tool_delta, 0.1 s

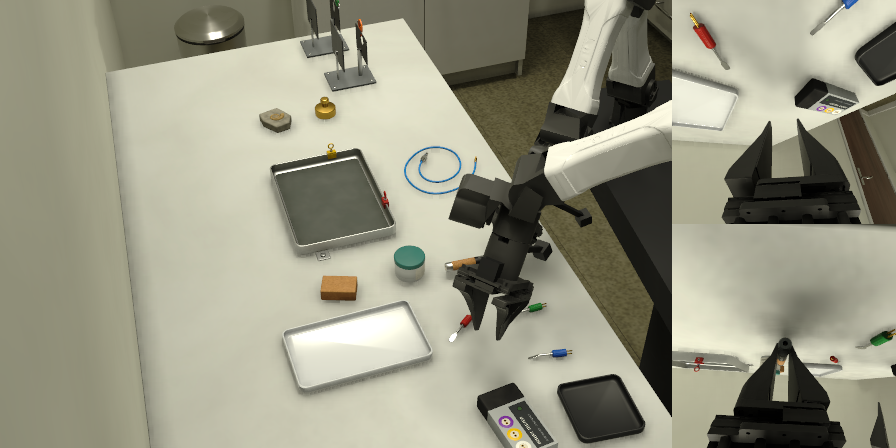R 221 1084 1170, -63 77 -13, 20 0 -98, 14. L 165 1015 934, -35 81 -47, 80 0 -60, 34. Camera 1112, -4 65 76, 100 6 0

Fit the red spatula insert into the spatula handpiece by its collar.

R480494479494502507490 L512489498500500500500
